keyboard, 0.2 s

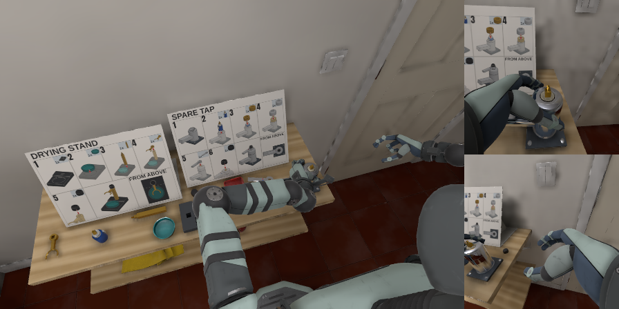R 486 740 504, -76 64 -8, -11 -1 99, 50, tips 13 8 104, 20 71 105, 5 71 105, -8 34 55. L 254 807 472, 64 65 42, 55 0 -84, 75, tips 13 5 105, 20 -83 105, 5 -83 105, -8 -34 55. Base. Camera 909, -2 83 56, 100 3 0

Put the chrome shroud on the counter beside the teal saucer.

R> x1 L> d1 f1
